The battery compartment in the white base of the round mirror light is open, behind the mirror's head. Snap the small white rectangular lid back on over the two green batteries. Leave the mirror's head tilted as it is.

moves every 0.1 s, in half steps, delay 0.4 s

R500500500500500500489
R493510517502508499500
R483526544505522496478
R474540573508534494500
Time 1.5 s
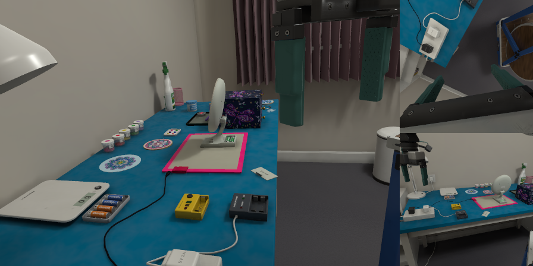C518 R535516322500600500587500550110

R467550595511544495476
R466556613511552495500
R470556623513556493489
R475552626515558494500
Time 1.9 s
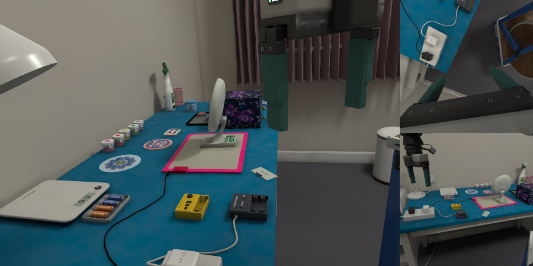C518 R533519326501600502590498543101

R482552629516558496489
R490552630516558496500
R497554630516558496489
R505558630518556494500
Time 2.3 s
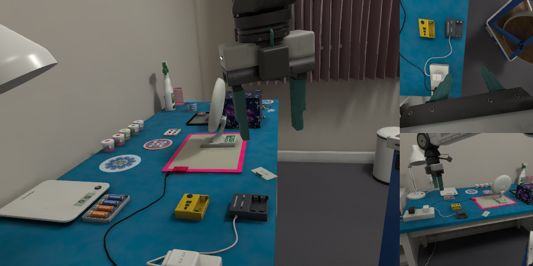C518 R526530350508599508599492506066

R512562629520554493500
R520568624519554492500
R525572617519552492500
R527572606519546492500
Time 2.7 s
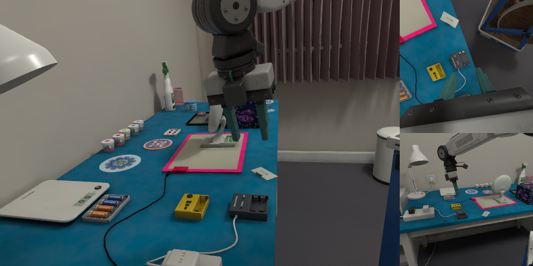C518 R523542378517597515592490461044

R529570592519540492500
R524558571515532494500
R518542549511522495500
R513524528506512495500
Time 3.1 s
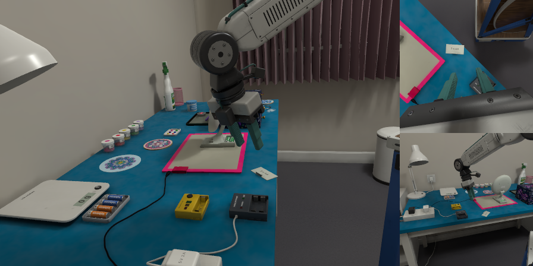C518 R526557406530594518567493426044

R505508511
hold
hold
R504518499
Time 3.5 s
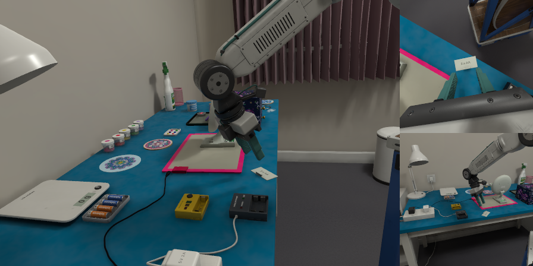C518 R532571423540589520545500411044

R508536501
R511546505
R513544505501502502500
R512538503
R510528503
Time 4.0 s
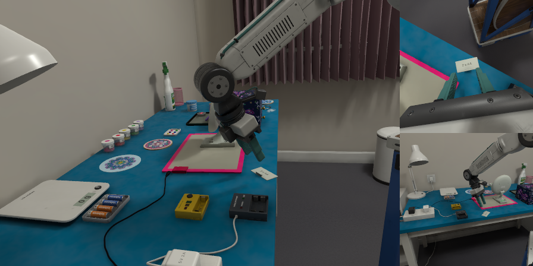C518 R532573424541589520545500411044

R504516502
R503508500
hold
hold
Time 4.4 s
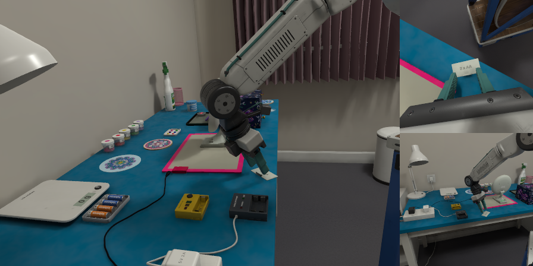C518 R535582425541589521544501410044

R500500500500500500460
R501500502500500500460
R501500502500500500460
hold
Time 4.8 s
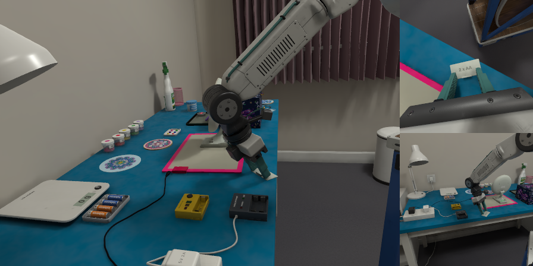C518 R536585425541589520544501410044

R500500500500500500465
hold
hold
hold
hold
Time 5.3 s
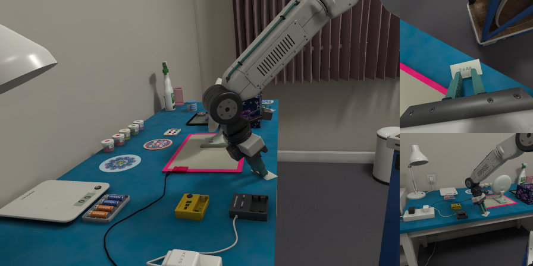C518 R536585425541589520544501410022

hold
R498474511500484500500
R497452527500464500500
R496448542498444501500
R495460555500430500500
R494468563500420500500
R493476566500414500500
R495480568501412502500
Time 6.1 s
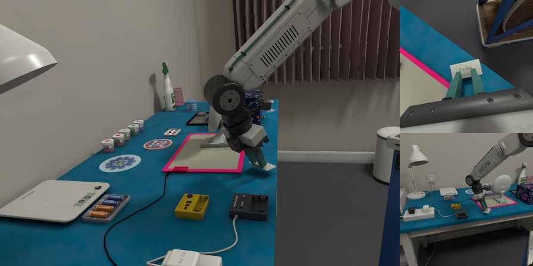C518 R535580428537589525555500417022

R494484571501412502500
R494488571500412500500
R494490571500412500500
R493492572500412500500
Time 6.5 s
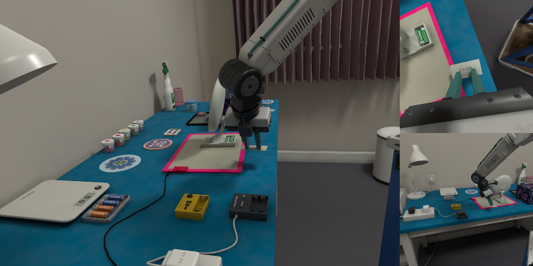C518 R534572443513589543595500470022

R493494572500416500500
R492496565498422501500
R493498559498430501500
R492500550501442502500
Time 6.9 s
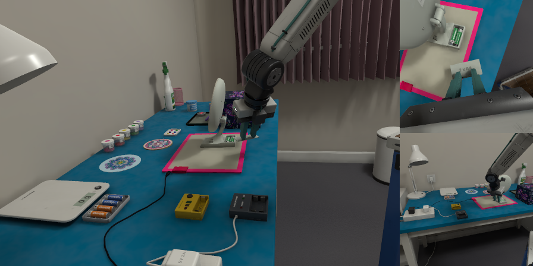C518 R532570459483589542593500536022

R492502540500454500500
R493500532500464500500
R494500526500472500500
R495502521502476499500
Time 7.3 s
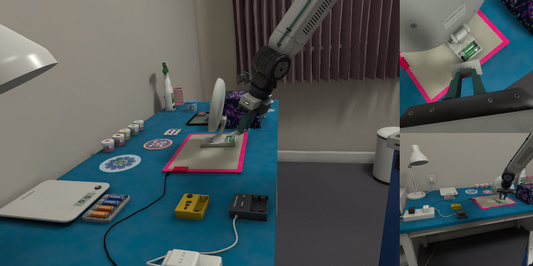C518 R530569473463590525559501581022

R496502518501480502500
R494502516500482500500
R495502513500484500500
R493502510500488500500
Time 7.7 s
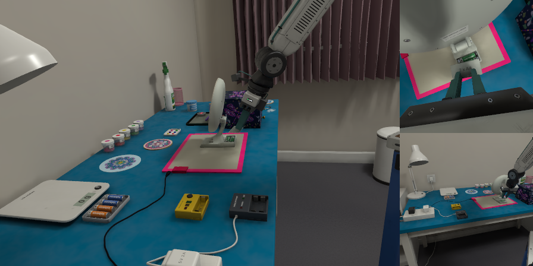C518 R529569479458589516539501592022

R495502506500492500500
R497502502
R498500501500498500500
hold
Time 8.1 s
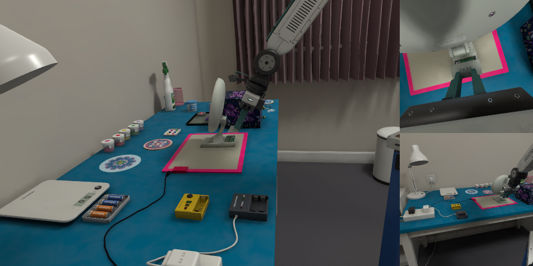C518 R528570483456589511526501597022

hold
R494508502501500502500
R488520501
R486528501502498499500
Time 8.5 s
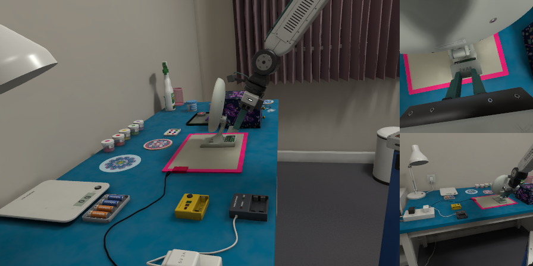C518 R527570484456589509522501598022

R487528502
R491524501501498502500
R494516502
R498512501
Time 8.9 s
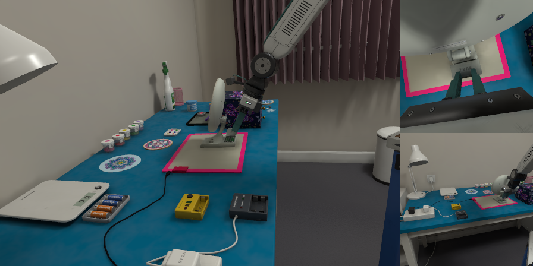C518 R525572484456589509522501598022

R500508500500500500510
R502504499500500500507
hold
hold
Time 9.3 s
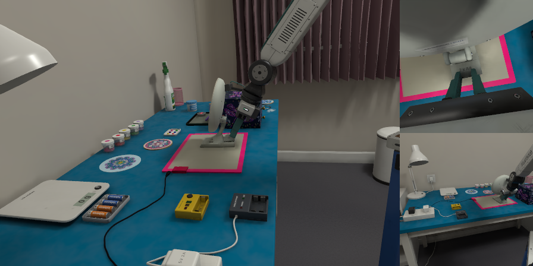C518 R523578484455589509520500598022

hold
hold
hold
hold
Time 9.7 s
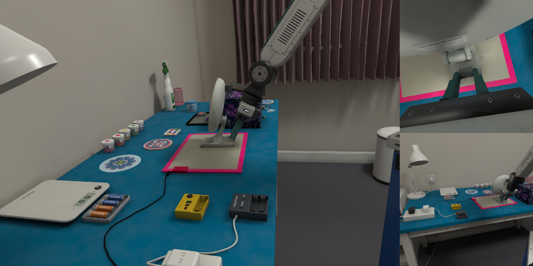C518 R523579484455589509520500598029

hold
R500500500500500500470
hold
hold
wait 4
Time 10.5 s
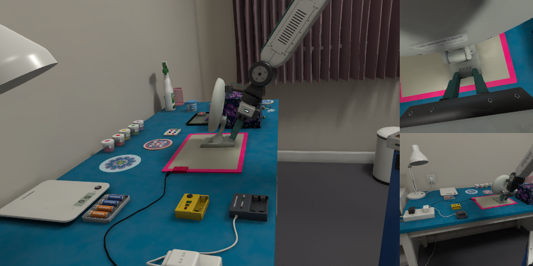C518 R523579484455589509520500598023

R502498499500502500500
hold
R502498499
R502500499500502500510
R502500499500502500507
R500502500
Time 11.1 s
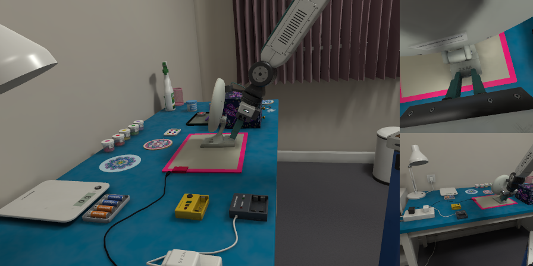C518 R523579484455589510521500598022

hold
hold
hold
hold
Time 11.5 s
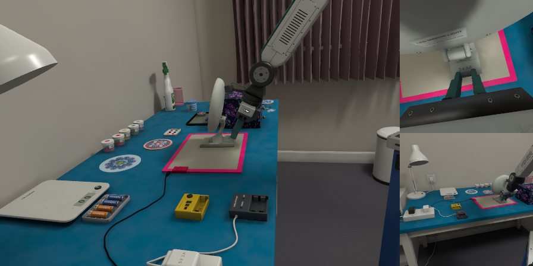C518 R524579484455589510522500598032

hold
R498496501500500500512
R496492501
R490492503
R484496504
R485502503
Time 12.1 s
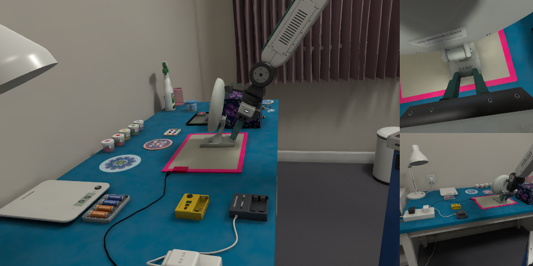C518 R524579484455589510522500598029

R490502503
R496504501
R500508500
R502512499
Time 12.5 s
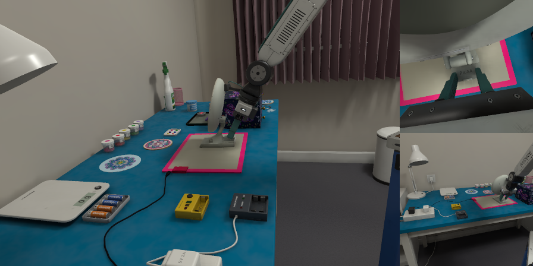C518 R521578485456589510522500598041

R502514499
R504524499
R506532498
hold
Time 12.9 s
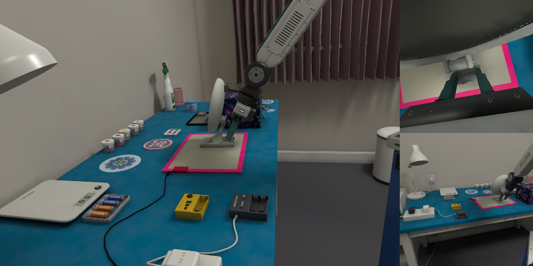C518 R520579485455589510522500598041

R504528499
R503516500
R500502500
R500496500
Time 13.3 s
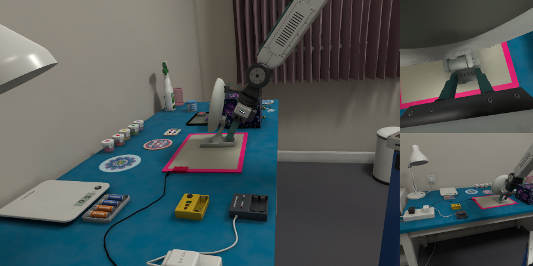C518 R520579485454588511522500598041

R502492499499500498497
R510492497500500500496
R518496497
R515500497
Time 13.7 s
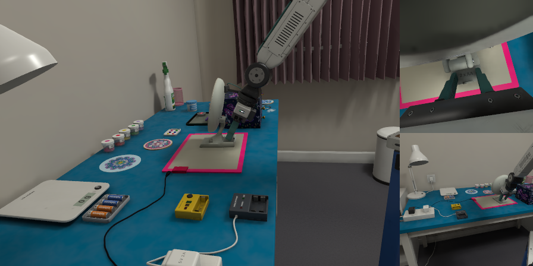C518 R520579485455589510522500598041

R509504499
R504504499500500500497
hold
R500498500500500500497
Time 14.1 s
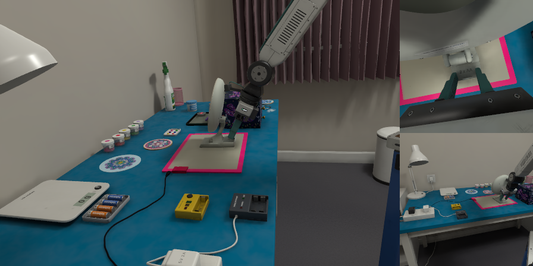C518 R522578484455589510522500598037

hold
R500500500500500500497
hold
R500500500500500500497
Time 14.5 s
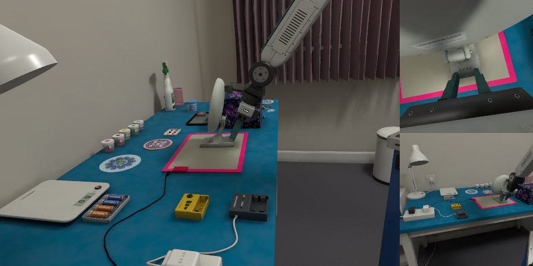C518 R523578484455589510522500598031

hold
R500498500500500500497
hold
hold
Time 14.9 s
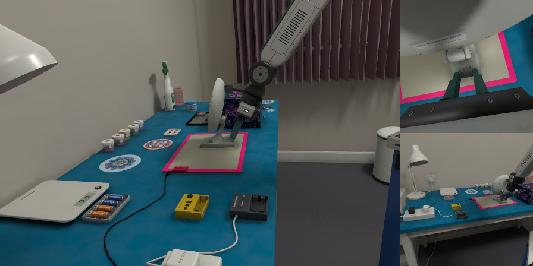C518 R523578484455589510522500598026

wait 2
R500496500
R500494500
hold
R502500499
R502502499
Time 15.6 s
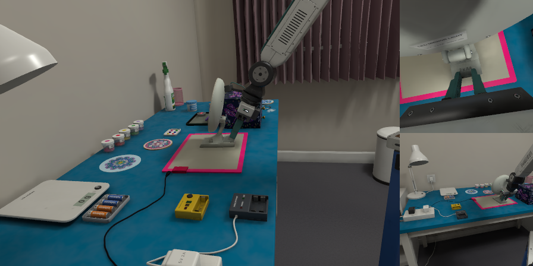C518 R523578484455589510522500598023

hold
R500500500500500500506
hold
hold
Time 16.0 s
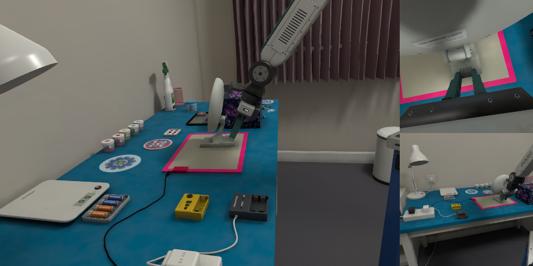C518 R523578484455589510522500598024

hold
hold
hold
R510488497500500500530
R521474495
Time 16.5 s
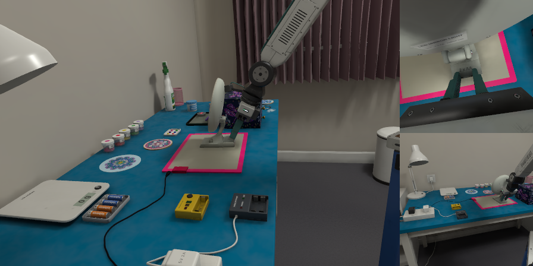C518 R523578484455589510522500598030

R533454491
R545442490
R546438489
R542444490
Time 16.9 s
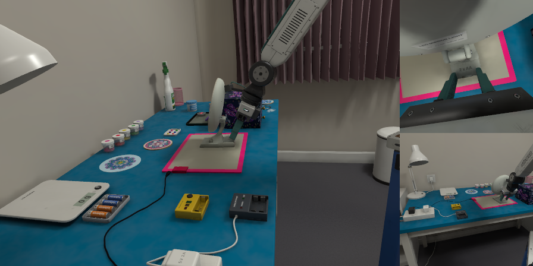C518 R524577484455589510522500598059

R531458492
R521474495
R509490499
R503496500
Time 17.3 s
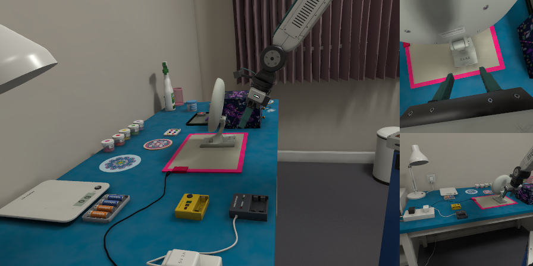C518 R533566482455589510522500598060

hold
hold
hold
hold
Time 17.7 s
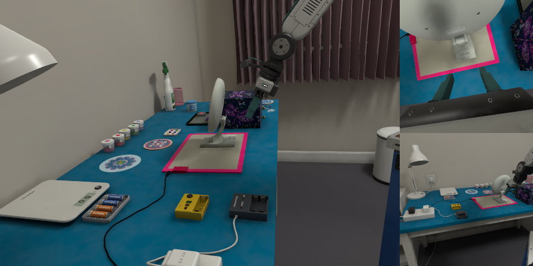C518 R538559481455589510522500598060

hold
hold
hold
hold
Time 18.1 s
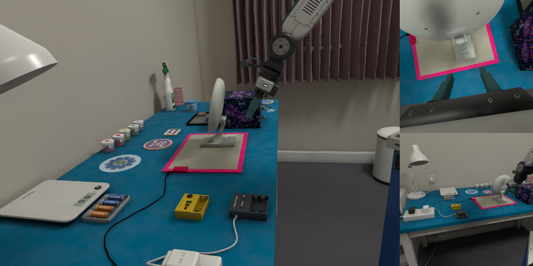C518 R538559481455589510522500598060

hold
hold
hold
